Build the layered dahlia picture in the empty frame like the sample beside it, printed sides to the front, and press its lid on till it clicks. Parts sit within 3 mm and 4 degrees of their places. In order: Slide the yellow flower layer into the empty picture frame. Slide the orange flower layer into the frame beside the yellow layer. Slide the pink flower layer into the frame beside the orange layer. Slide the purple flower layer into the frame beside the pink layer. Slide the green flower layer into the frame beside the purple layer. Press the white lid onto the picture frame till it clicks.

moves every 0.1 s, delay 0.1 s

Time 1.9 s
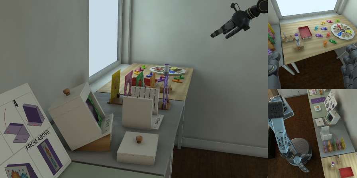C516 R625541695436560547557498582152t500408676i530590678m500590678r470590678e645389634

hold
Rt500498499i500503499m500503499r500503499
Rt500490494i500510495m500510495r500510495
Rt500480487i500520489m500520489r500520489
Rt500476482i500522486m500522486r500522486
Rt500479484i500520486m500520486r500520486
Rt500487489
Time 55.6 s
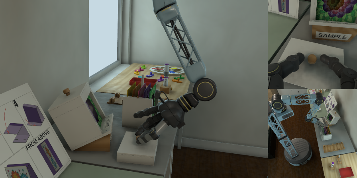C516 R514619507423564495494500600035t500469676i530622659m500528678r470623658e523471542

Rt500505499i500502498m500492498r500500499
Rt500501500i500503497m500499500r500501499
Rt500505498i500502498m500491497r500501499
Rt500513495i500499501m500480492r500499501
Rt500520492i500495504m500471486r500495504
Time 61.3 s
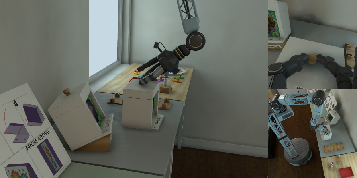C516 R516585582424565504503498600016t500478675i530608670m500518677r470602674e542428593

R500513500
R500512501499500499500
hold
hold
R500507500
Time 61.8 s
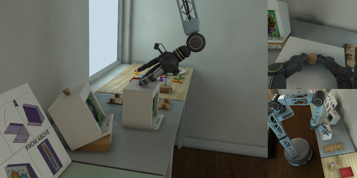C516 R516586582423564504503498600016t500478675i530608670m500518677r470603673e542430593

R500503500e498501497
R500500500
R500497500
R500497500
R500497500
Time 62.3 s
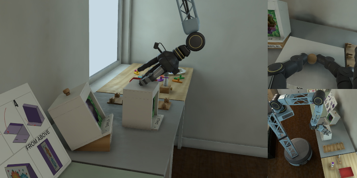C516 R516586582424565503503498600017t500478675i530608670m500518677r470603674e542428592

hold
hold
R500499500t500509497m500486495r500501500
Rt500499500m500499500
Rm500501500
R500498500
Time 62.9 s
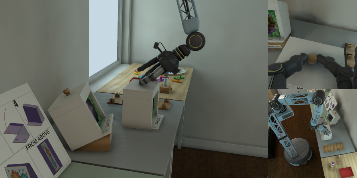C516 R516585582424565503503499600018t500477675i530608670m500518678r470603674e542428592

R500492500t500499500m500501500r500499501
R502482500i500501499m500501500r500501500
R507470498t500495500i500504497m500506500r500505497
R512462497t500491500i500510493m500510500r500513491
R519462495i500512491r500514490
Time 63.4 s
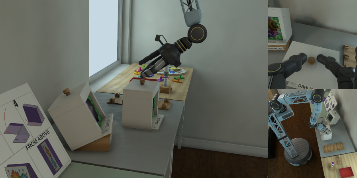C516 R517575582424565503503499600025t500474676i530609669m500522678r470605672e544420592

R525466493t500495500i500511491m500506500r500508494e510469499
R522474494i500508493m500503500r500510492e507478498
R515483496i500506495r500509492
R507492498
hold
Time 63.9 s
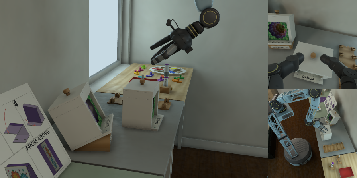C516 R527560579424565503503498600039t500468676i530624658m500530678r470618663e549405591

Rr500508493
Rr500509492
R501500500
Rr500503497
Rr500502498
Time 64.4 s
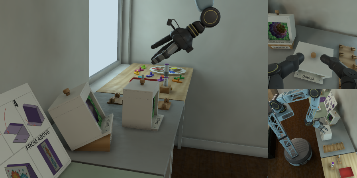C516 R528560579424565503503499600039t500468676i530625657m500530678r470623658e549405592

hold
Rr500503497
hold
hold
hold
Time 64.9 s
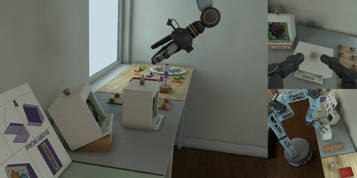C516 R528560579424565503503499600039t500468676i530625657m500530678r470622659e549405592

hold
hold
hold
hold
hold
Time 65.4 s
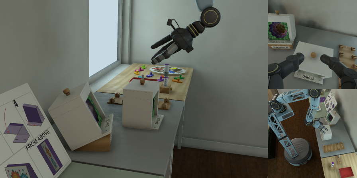C516 R528560579424565503503499600039t500468676i530625657m500530678r470622659e549405592

done
